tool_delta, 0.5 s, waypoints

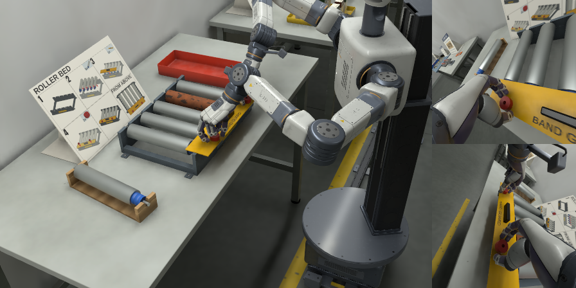R 59 924 1474, 0 100 0, -72 0 -69, 38, tips 17 20 124, 23 73 126, 5 73 126, -10 40 60, -21 39 55. L -54 923 1262, 0 100 0, 94 0 33, 38, tips 15 -20 124, 25 -72 125, 6 -73 125, -10 -40 61, -22 -39 56. Base. Camera 1032, -3 60 80, 100 5 0

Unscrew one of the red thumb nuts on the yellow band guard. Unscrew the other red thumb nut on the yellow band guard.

R499500500500500612498t498500500i500499500m501499500r500500506l500500504 L500501501499500611499t500498500i500500500m501501500r500500505l500501503 B500500500
